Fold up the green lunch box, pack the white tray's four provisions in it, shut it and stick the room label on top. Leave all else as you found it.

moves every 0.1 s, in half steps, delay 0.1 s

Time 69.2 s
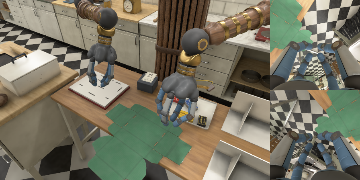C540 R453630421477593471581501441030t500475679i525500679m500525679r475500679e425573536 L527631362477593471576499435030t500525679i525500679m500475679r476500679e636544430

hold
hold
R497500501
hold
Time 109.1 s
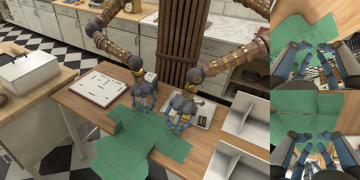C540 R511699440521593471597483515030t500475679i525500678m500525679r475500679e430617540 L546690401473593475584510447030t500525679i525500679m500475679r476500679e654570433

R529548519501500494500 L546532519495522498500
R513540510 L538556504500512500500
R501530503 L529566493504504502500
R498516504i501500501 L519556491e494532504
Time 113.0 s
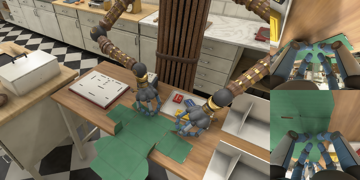C540 R518710444524593471597479515030t500475678i523498678m500525679r475500679e435624542 L556704405445584501567544440030t500525679i524499679m500475679r476500679e670584443

Rt500490505 L478468525i503495501e489466486
Ri523501508 L472470529498500499500i500496500
L464478532496500498500i498501499e472480483
Rt500490504i523501508 L458488534497500497500i497503499e477508492
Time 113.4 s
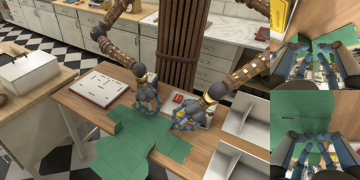C540 R518710444524593471597479515030t500476679i523500678m500525679r475500679e435624543 L550698411445584500567544440030t500524679i531491681m500475679r476500679e667576440

Ri524501508 L455504537497500497500i496504498e474528495
L452518538i496501498e466534493
L455534537i496501499e465540495
Ri525501508 L461548533i497502499
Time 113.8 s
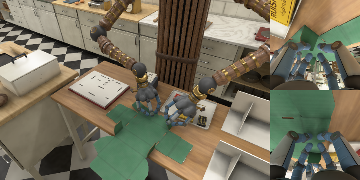C540 R518710444524593471597479515030t500476679i523500678m500525679r475500679e435624542 L542697417447585499568541439030t500524679i528495680m500475679r476500679e662579438

L472550523i498503500
L484546515i499504500
Rt500491504i526501509 L492528507i499504500
L497512507t500503501i501503500
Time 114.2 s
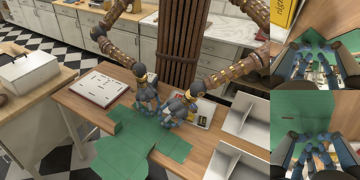C540 R518710444524593471597479515030t500475679i523500678m500525679r475500679e435624542 L535708423447585499568541439027t500522678i523497678m500475679r476500679e657589439

Lt500505502i503504501
L498510505t500506503i504504502
R501514503t500492503i527502509 Lt500507503
R501498503 L498512505t500508504i505504503
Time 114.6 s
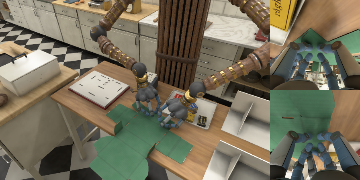C540 R518710444524593471597479515030t500475679i524500678m500525679r475500679e435624542 L535709423447585498568541439026t500521676i521498677m500475679r476500679e656590439

R498478504 L498516505i506505503
R487470509500512496500t500499500 L498518505t500509505i507505504
R468472516496528494500t500506498i513500503 Lt500510505
R459474523494536493500t500507498i496499499 Lt500511506i508507504
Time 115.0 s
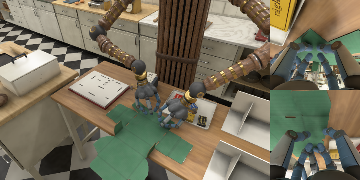C540 R516705445524592469597478509037t500468681i548502687m500525679r475500679e433623544 L535709423447585498568541439025t500520676i521498677m500475679r476500679e656590439

R457476527496536494500t500506498i481498494 Lt500512506i509507504
R457476527496536494500i478498493 Lt500513507i510507505
R460478526496536494500t500501499i483499494 Lt500514507i511507505
R459478523496536494500 Lt500515507i511508505
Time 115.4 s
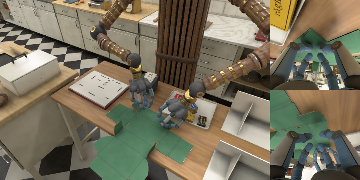C540 R507700449519590461595473486030t500475679i533500682m500525679r475500679e431629559 L535709423447585498568541439026t500521677i521498677m500475679r476500679e656590439

R459478523496536494500 L498518505i512508505
R458480525495536496500 Lt500516507i513508505
R460482526495534496500 Lt500517507i513508506
R457492527496530494500 Li514507506
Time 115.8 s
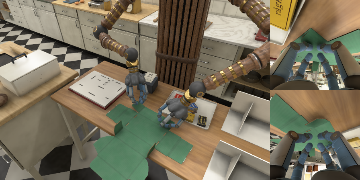C540 R497695455511588453585467459030t500475679i525500679m500525679r475500679e432634574 L535709423447585498568541439027t500521677i522500677m500475679r476500679e656590439

R451506531497524492500 Lt500518507i515507506
R448524533495514491500
R450540532493504490500 Lt500518508i516506506
R471544520496500489500 Lt500519508i517506506
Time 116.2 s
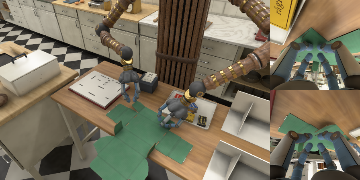C540 R486697461509585448576460448030t500475679i525500679m500525679r475500679e433637589 L534708423447585498568541439028t500523677i522501678m500475679r476500679e656590439

R497538501496500489500
R511524490 Li518505506
R514510489
R510500492 Lt500519507i519504507
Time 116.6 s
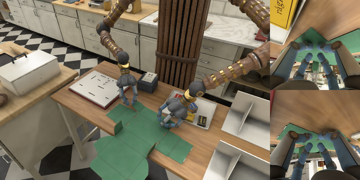C540 R485704462514583446573455449030t500475679i525500679m500525679r475500679e434637595 L534708423447585498568541439028t500523678i522501678m500475679r476500679e656590439

R510496493
R510494493 Li519504507
R510490493 Li520503507
R512480492i500501499
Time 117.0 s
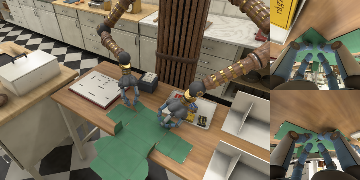C540 R487704460514583446573455449030t500475679i525500679m500525679r475500679e435638593 L534708423447585498568541439028t500523678i522501678m500475679r476500679e656590439

R519470491 Li521503507
R527470484 Li521503508
R532474477501500503500 Li522502508
R536482473502500505500
